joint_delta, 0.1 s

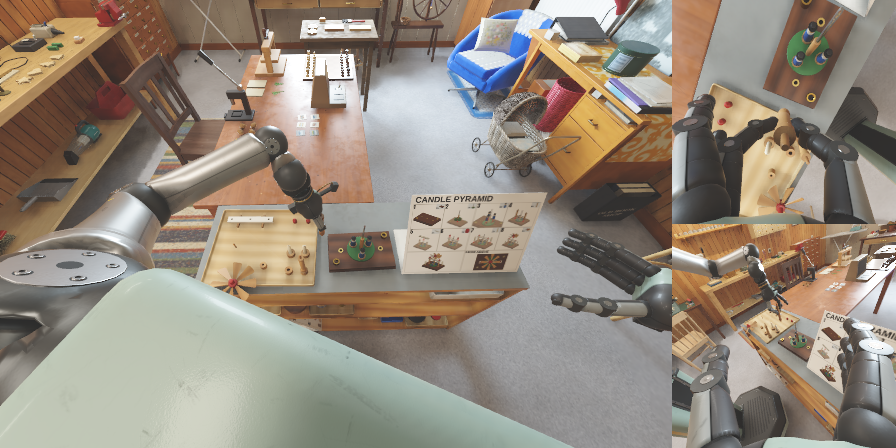R joints -29 68 32 116 -55 45 144, 427 -282 445, 25 93 -27, 94 -30 -14, 126, tips 0 -75 145, 23 74 147, 0 74 147, -23 74 147. L joints 39 49 -45 106 -84 -27 172, 506 235 205, 18 -19 -96, -73 -69 0, 11, tips 0 16 144, 23 -82 144, 0 -13 146, -23 -78 145. Torso joints 871. Base. Head 22 56. Camera 120 26 835, 52 21 -83, 38 -93 0

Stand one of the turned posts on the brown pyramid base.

R499500501500500501500500 L617451388407532533456489t500484493i500500500m500524489r500500500 B500500500 E500499
